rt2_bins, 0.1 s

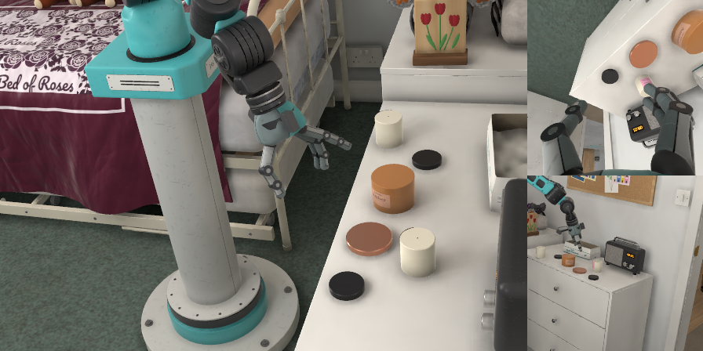R 488 -464 184, 34 -14 -93, 61 79 10, 74, tips 0 -45 122, 19 43 123, 0 44 123, -19 86 108. Camera 802 -1330 825, -33 76 -56, 94 31 -14

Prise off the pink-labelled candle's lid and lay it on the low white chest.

1 128 128 128 128 128 128 77 128 128 128 128 128 128 128 128 128 128 128 128
